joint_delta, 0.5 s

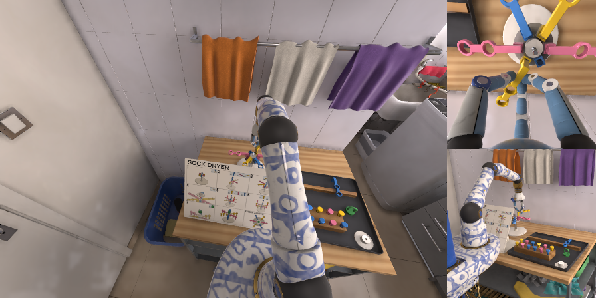R joints -19 52 -20 66 14 65 -61, 642 82 162, 0 -4 -100, 48 88 -3, 6, tips 0 -19 146, 6 4 146, -5 4 146. Torso joints 594. Base. Camera 18 164 797, 66 11 -74, 17 -99 0

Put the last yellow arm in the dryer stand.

R499507501503500490503499t500515492i484490488m516489488
